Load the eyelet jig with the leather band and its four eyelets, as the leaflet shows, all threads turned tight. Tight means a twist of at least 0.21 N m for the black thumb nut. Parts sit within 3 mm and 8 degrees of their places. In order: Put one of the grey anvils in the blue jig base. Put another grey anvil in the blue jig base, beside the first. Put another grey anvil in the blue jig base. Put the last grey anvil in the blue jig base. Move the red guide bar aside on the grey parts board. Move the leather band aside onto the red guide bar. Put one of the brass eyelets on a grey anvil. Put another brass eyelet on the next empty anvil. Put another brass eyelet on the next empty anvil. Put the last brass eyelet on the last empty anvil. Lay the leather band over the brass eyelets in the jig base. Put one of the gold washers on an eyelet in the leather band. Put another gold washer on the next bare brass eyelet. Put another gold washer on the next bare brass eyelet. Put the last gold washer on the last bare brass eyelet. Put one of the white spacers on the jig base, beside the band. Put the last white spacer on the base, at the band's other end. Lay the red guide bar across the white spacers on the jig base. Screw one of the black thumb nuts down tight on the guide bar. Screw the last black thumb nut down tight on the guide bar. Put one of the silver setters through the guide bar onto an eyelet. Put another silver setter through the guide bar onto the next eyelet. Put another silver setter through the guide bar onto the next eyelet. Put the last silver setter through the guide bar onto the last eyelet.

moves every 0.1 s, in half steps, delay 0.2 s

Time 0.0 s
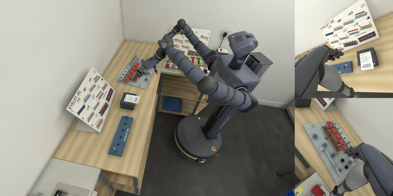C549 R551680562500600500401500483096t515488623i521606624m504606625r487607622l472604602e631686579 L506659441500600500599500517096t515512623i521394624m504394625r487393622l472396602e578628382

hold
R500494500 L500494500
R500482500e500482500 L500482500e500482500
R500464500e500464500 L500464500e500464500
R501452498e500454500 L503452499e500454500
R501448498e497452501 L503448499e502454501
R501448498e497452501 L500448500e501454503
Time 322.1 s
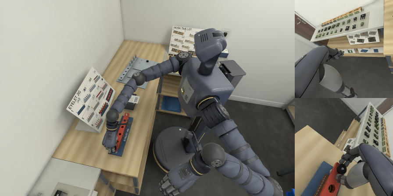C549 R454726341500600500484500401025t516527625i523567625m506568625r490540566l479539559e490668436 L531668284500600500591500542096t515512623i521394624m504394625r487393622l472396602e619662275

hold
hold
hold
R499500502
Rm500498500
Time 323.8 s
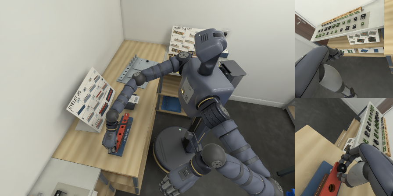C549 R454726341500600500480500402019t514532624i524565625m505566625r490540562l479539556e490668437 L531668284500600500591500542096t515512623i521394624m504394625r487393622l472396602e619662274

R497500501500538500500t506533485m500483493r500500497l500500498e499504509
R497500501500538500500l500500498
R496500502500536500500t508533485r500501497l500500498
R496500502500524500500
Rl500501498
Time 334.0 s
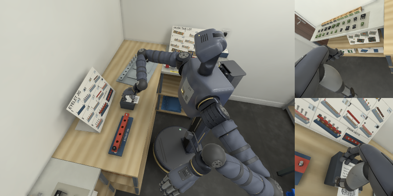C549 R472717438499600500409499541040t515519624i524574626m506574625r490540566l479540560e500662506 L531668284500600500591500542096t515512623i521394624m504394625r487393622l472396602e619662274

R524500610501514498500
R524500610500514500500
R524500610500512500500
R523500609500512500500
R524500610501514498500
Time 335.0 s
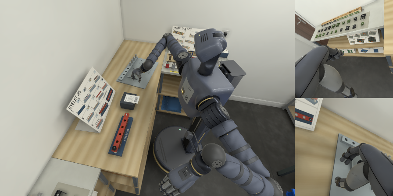C549 R484717495500600500421500561040t515519624i524574626m506574625r490540566l479540560e553648541 L531668284500600500591500542096t515512623i521394624m504394625r487393622l472396602e619662274

R526500609500514500500e597478503
R526500609500514500500
R526500609500514500500
R526500609500514500500
R526500609502512501500
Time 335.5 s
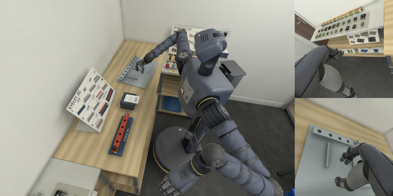C549 R491718524500600500429500570040t515519624i524574626m506574625r490540566l479540560e577640541 L531668284500600500591500542096t515512623i521394624m504394625r487393622l472396602e619662274

R527498610502512501500e544488489
R527498610500514500500e536494490
R527500610500514500500e527494492
R527500610500514500500
R527502610502512501500
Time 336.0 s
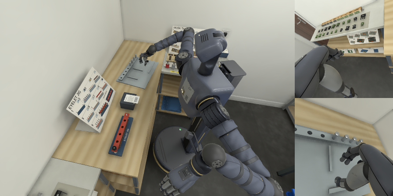C549 R498718554500600500438501578040t515519624i524574626m506574625r490540566l479540560e588637539 L531668284500600500591500542096t515512623i521394624m504394625r487393622l472396602e619662274

R527506610502512501500
R527512603500510500500
R525520596500508500500e487510505
R520530581
R515538563502504501500
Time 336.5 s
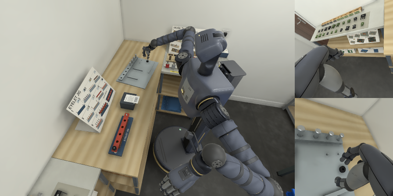C549 R506721585500600499446501584040t515519624i524574626m506574625r490540566l479540560e587636539 L531668284500600500591500542096t515512623i521394624m504394625r487393622l472396602e619662274

R511542541
R507540522
R502526508
hold
hold
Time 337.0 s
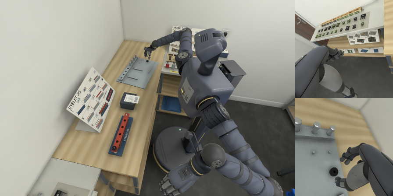C549 R508730592500600500447500585040t515519624i524574626m506574625r490540566l479540560e582639540 L531668284500600500591500542096t515512623i521394624m504394625r487393622l472396602e619662274

hold
hold
R500516500
R500532500
R498542499
R498540499
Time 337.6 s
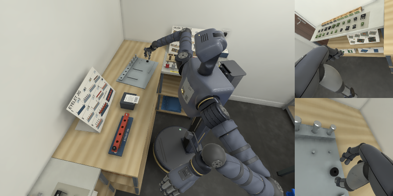C549 R508732592500600500447500585040t515519624i524574626m506574625r490540566l479540560e580640541 L531668284500600500591500542096t515512623i521394624m504394625r487393622l472396602e619662274

R501534498
R501524498
hold
R500502500
hold
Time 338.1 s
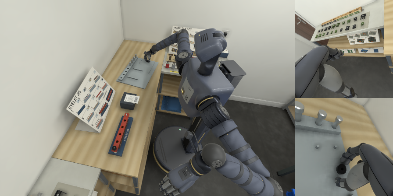C549 R508741592500600500447500585040t515519624i524574626m506574625r490540566l479540560e576643541 L531668284500600500591500542096t515512623i521394624m504394625r487393622l472396602e619662274

hold
Rt500504500i500494500m500496500
Rt500505500m500495500
Rt500505500i500493500m500495500
Rt500504500i500493500m500495500
Rt500504500i500493500m500495500
Rt500504500i500493499m500495500
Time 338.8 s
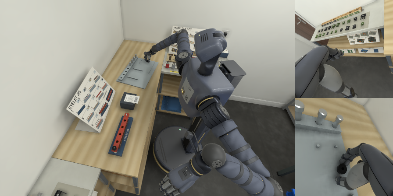C549 R508741592500600500447500585030t515524624i524568626m506569625r490540566l479540560e576643541 L531668284500600500591500542096t515512623i521394624m504394625r487393622l472396602e619662274

Rt500504500i500493499m500495500
Rt500499500i500498500m500495500
Rt500505499i499497499m500499499
Rt501514497i498494498m500496498r500501498l500500498
Rt502520494i498492497m500494497r500500497
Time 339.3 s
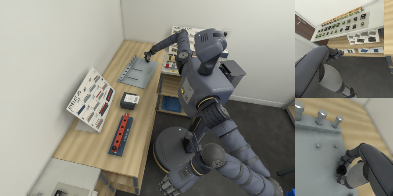C549 R508741592500600500447500585023t515525625i524561626m506563626r490540566l479540560e576643541 L531668284500600500591500542096t515512623i521394624m504394625r487393622l472396602e619662274

Rt502516496i499493498m500495498l501500497
R500500500i499491498m500493498r500500497
Ri499491497r500500497l501501498
Rl501500498
Rr500500497l500500498
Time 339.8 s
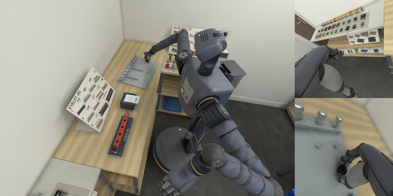C549 R508741592500600500447500585020t515528624i524562626m506564625r490540562l479540556e576643541 L531668284500600500591500542096t515512623i521394624m504394625r487393622l472396602e619662274

hold
Rr500501497l500500498
R500496500
R500488500r500501498l500501498
R500474500
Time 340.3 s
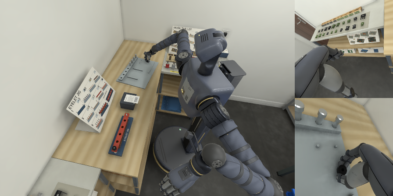C549 R508741592500600500447500585020t515528624i525561626m506564626r490541558l479540553e576643541 L531668284500600500591500542096t515512623i521394624m504394625r487393622l472396602e619662274

R499462497
R500446493500496500500m499493497r499501499l500501499
R497434483500492500500e537480491
R494426469500488500500e544480489
R489424452500482500500r500502499
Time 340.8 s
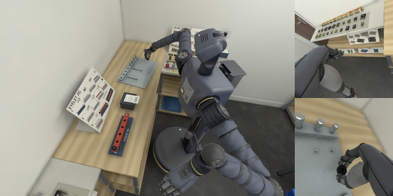C549 R507727590500600500444500583020t515528624i525561625m506563625r490542556l478542551e583638540 L531668284500600500591500542096t515512623i521394624m504394625r487393622l472396602e619662274

R487434433500472500500t502516495
R483448418500466500500t503518495i498490497m500492497
R479464409498464499500t503520494i498489497m500491496
R478478403498462499500t503521494
R478490403498462499500i497488496e513494495
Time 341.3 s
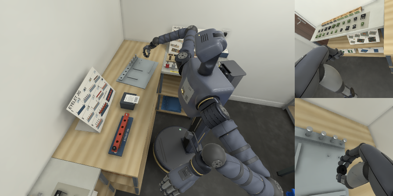C549 R503713569500600500424500564019t516528624i525561626m506563625r490543556l478542551e592632536 L531668284500600500591500542096t515512623i521394624m504394625r487393622l472396602e619662274

R478498401499464502500
R478500401499464502500
R479500402498462499500
R478500401498462499500
R478502401500464500500e488506507
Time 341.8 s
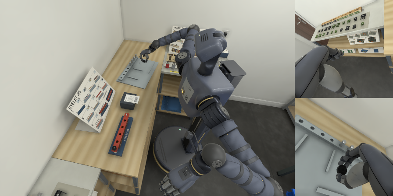C549 R498712546500600500407500538019t516528624i524561626m506563625r490543556l478542551e593630536 L531668284500600500591500542096t515512623i521394624m504394625r487393622l472396602e619662274

R478500401499464502500e483510508
R479500402497462501500e474508509
R479500402498462499500
R478500401500464500500
R478500401500464500500
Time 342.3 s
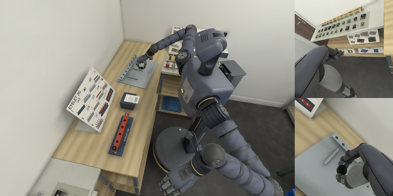C549 R492712519500600500400500504019t516528624i524561626m506563625r490543556l478542551e587632538 L531668284500600500591500542096t515512623i521394624m504394625r487393622l472396602e619662274

R479500402498464499500
R479500402498462499500
R478500401499462502500
R478500401499464502500
R478500403500464500500t501521494
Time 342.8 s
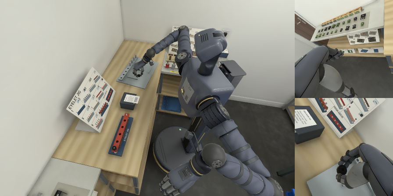C549 R486712492500600500405500470019t516528624i524561626m506563625r490543556l478542551e572636541 L531668284500600500591500542096t515512623i521394624m504394625r487393622l472396602e619662274

R479500402500464500500
R478500401500464500500
R478500401498462499500
R479500402497462501500
R479498402499464502500
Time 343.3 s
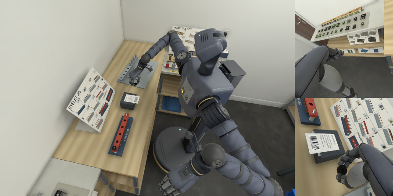C549 R480712466500600500420501439019t515528625i524561626m506563625r490543556l478542551e550648541 L531668284500600500591500542096t515512623i521394624m504394625r487393622l472396602e619662274

R479498402500464500500t502518494i498490496m500493497e404538464
R478498401500464500500t502515496i499491497m500494498
R478500401499464502500
R478500401499464502500
R479498402500464500500t502516495i498491497
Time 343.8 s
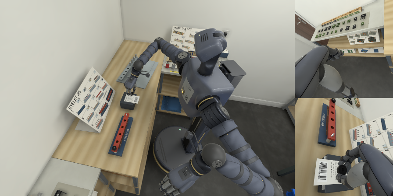C549 R475712439500600500445500416020t514528624i524561626m506564625r490543556l478542551e525658530 L531668284500600500591500542096t515512623i521394624m504394625r487393622l472396602e619662274

R481500403500470500500t503518495i498490497m500492497
R480500407499476502500t503520494i497489496m500491496
R483500418499484502500t503521493e443510438
R484502431500492500500
R488504446
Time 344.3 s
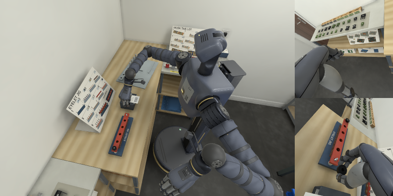C549 R469712412500600500469500405019t515528624i524561626m506563625r490543556l478542551e504664512 L531668284500600500591500542096t515512623i521394624m504394625r487393622l472396602e619662274

R492504461
R496502478499500502500
hold
hold
hold
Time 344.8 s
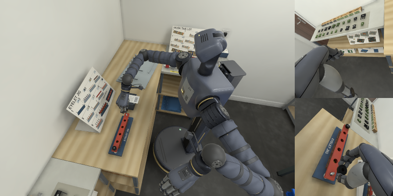C549 R467713405500600500470500405019t515528624i524561626m506563625r490543556l478542551e499666504 L531668284500600500591500542096t515512623i521394624m504394625r487393622l472396602e619662274

hold
R502514501
R501528503498500499500
R501534503
R501532503
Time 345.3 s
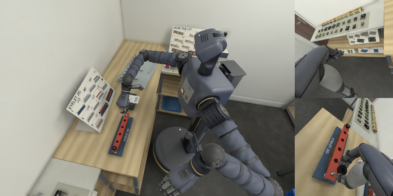C549 R468716405500600500470500405019t515528624i524561626m506563625r490543556l478542551e500667504 L531668284500600500591500542096t515512623i521394624m504394625r487393622l472396602e619662274

R502526501497500501500
R500518500
R500510500
hold
hold
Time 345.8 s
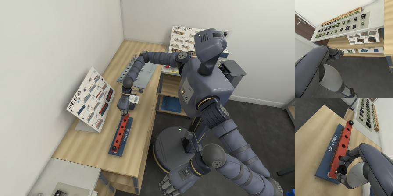C549 R468722405500600498469498405019t515528624i524561626m506563625r490543556l478542551e501670504 L531668284500600500591500542096t515512623i521394624m504394625r487393622l472396602e619662274

R500500500
R500502500
R502504501
R502506501
R500508500
R500510500
R500510500
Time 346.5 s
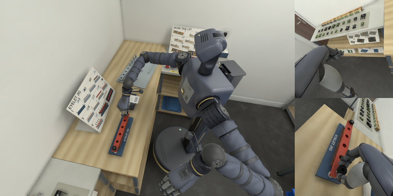C549 R468724405500600498469498405019t515528624i524561626m506563625r490543556l478542551e501671504 L531668284500600500591500542096t515512623i521394624m504394625r487393622l472396602e619662274

R500510500
R500506500
hold
hold
R500502500500516500500
R500502500500532500500
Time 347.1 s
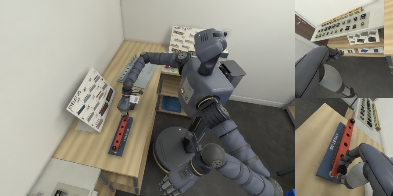C549 R468725405500600498469498405019t515528624i524561626m506563625r490543556l478542551e501672504 L531668284500600500591500542096t515512623i521394624m504394625r487393622l472396602e619662274

R499502502500538500500
R499502502500538500500
R499502502500538500500
R499502502500540500500e498510492
R499502502501540498500
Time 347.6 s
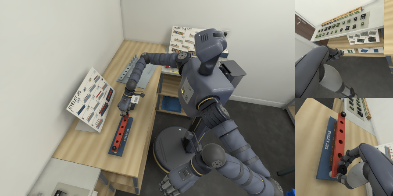C549 R467725405500600498441498419019t514528624i524561626m506564625r490543556l478542551e502675504 L531668284500600500591500542096t515512623i521394624m504394625r487393622l472396602e619662274

R499502502503538499500
R499502502502538501500i498487496
R499502502500538500500
R499502502500538500500
R499502502502538501500t504520494
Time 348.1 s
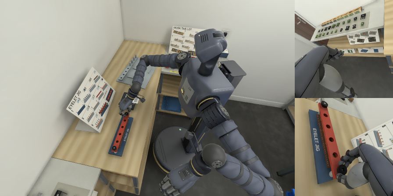C549 R467725405499600498416498446019t515528624i524561626m506564625r490543556l478542551e501679500 L531668284500600500591500542096t515512623i521394624m504394625r487393622l472396602e619662274

R499502502503538499500
R499502502501536498500
R501502503500524500500
hold
hold
